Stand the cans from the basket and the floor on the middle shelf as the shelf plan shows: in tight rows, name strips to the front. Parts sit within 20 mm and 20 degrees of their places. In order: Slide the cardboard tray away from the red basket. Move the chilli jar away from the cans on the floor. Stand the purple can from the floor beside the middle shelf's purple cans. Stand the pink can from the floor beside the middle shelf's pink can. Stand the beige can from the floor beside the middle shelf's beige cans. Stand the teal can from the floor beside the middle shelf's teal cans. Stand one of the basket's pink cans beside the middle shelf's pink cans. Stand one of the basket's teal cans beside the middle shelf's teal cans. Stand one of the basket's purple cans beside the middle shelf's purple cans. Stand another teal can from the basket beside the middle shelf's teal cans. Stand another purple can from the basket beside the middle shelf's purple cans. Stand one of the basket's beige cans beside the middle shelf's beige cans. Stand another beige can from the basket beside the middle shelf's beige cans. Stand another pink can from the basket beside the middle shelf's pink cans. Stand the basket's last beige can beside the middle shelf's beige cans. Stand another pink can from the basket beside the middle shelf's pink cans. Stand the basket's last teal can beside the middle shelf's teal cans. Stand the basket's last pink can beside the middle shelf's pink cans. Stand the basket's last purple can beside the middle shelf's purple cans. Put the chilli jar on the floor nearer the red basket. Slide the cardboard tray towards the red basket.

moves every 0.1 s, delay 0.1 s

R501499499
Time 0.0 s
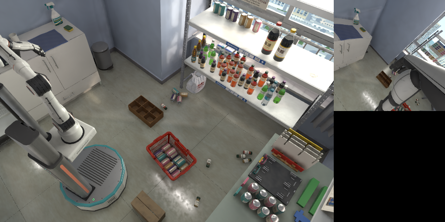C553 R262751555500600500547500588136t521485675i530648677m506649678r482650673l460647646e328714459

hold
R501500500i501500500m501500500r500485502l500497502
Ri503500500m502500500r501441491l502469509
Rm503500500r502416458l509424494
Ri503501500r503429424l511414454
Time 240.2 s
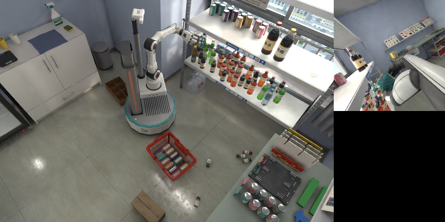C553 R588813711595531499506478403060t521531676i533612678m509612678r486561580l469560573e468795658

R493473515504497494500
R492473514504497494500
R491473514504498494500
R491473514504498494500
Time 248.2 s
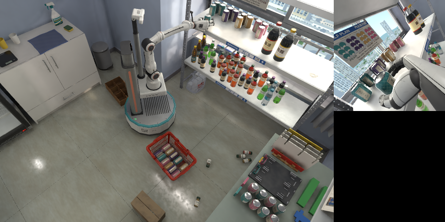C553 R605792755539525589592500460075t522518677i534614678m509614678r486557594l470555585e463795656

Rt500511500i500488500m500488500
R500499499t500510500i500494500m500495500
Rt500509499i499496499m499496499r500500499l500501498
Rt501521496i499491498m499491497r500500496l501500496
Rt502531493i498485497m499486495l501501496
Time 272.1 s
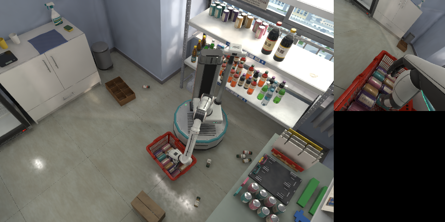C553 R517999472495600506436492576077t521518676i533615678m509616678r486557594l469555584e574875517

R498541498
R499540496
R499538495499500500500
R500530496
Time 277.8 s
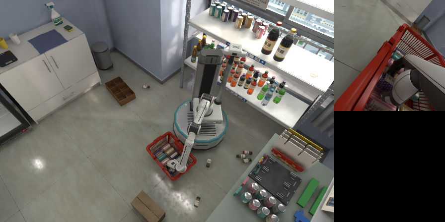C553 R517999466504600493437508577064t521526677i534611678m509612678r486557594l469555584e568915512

R503509500499499499500t501503499i500498500m499499499
R503509500500500499500t501516497i499492499m499494497r500501497l501501498
R503508500501500499500t502527494i499486498m499488496r500500496l501501496
R503507500501500499500t502529494i499484499m500486497r500500496
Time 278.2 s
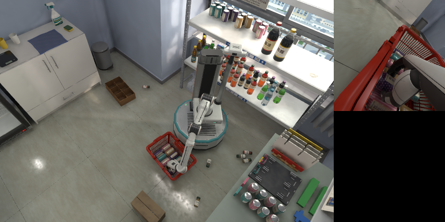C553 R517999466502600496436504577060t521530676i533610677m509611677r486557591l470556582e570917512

R503506501500500499500i499483498m500485497r500500496l501501496
Rr500500496l501501497
R502506501500499499500r500501496l501501497
Rr500501496l500501497
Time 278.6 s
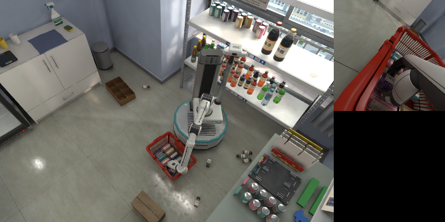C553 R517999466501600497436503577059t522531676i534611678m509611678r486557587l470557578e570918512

R502505502
R502504501r500501496l500501497
hold
R502504501500500499500r500501497l500501497
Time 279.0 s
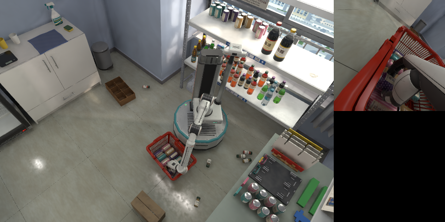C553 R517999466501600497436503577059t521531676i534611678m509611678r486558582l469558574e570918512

Rr499501498l500501498
hold
R502503501r499502498
R502497501
R502489501
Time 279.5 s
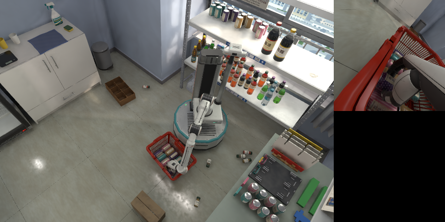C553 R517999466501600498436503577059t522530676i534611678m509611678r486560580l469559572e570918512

R501480500
R500473499
R500463502t503529493
R500455505
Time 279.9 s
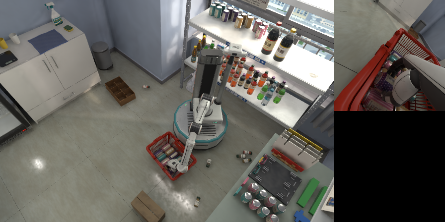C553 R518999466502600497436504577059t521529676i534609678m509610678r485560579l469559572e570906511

R500447506
R501446507
R501445507
R501448507
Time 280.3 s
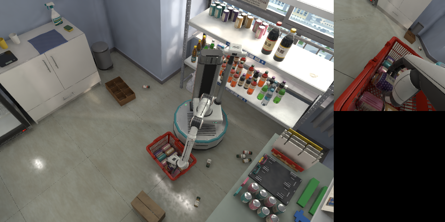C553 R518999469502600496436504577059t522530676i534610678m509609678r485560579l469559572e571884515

R502452505501500500500
R503455504500499500500
R505457502
R507458500499499500500
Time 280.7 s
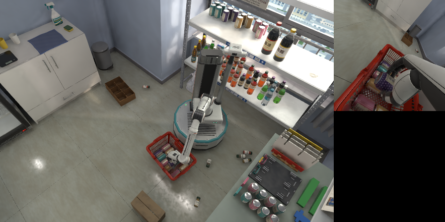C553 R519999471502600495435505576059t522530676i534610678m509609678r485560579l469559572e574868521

R510459499498498501500
R511459499498497501500
R512461498498497501500
R513462497497497501500
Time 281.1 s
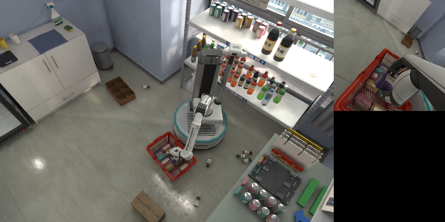C553 R523989471500600492432506573059t522530676i534610678m509609678r485560579l469559572e580854528

R515463497497496501500
R516463497497496501500
R517463497496495501500
R518465497496495501500
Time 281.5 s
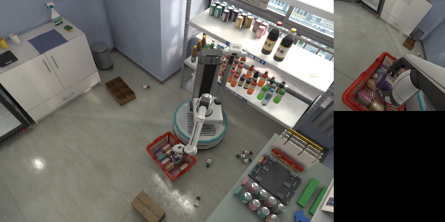C553 R530973469499599486428509569059t522530676i534610678m509609678r485560579l469559572e586843537

R518466497495495501500
R520466497495495501500
R520467499495495501500
R520468499495495501500
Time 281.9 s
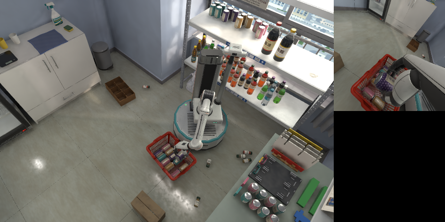C553 R538958467498598478422512562059t522530676i534610678m509609678r485560579l469559572e593834548

R521468500495495500500
R522469501495495500500
R521471502495494501500
R521472502495494501500
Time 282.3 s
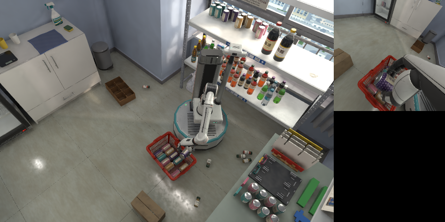C553 R548945466498595470417515554059t522530676i534610678m509609678r485560579l469559572e599827560

R521472504494495500500
R521473506495495500500
R520475507495494500500
R520476508495494500500
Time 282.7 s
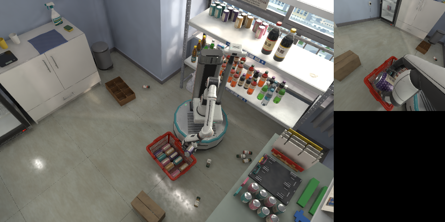C553 R557933468500592462413518546059t521530676i534610678m509609678r485560579l469559572e603823574

R519477510495495500500
R519477511495495500500
R517480512495495500500
R515482512496496500500t504529493i498484498
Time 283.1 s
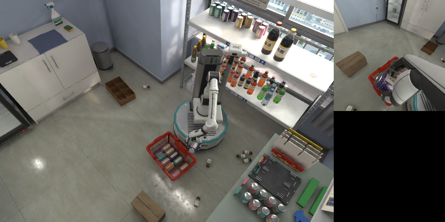C553 R566924472502589454409521537059t521530676i534610678m509609678r485560579l469559572e605821589

R511486511497497500500
R507491508498498499500
R503496504
hold
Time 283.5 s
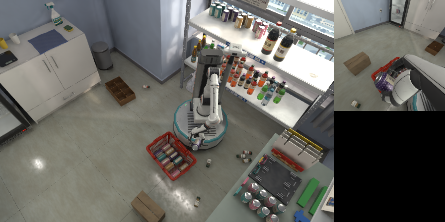C553 R571919475504587450408522532059t522530676i534610678m509609678r485560579l469559572e605821596

hold
hold
R500498501500499500500
B497498504
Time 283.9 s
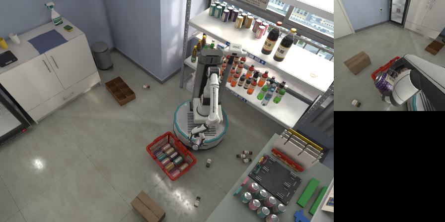C553 R571919475504587451408523532059t522530676i534610678m509609678r485560579l469559572e605821597

B491494510
B485489518
B480485526
B474481533
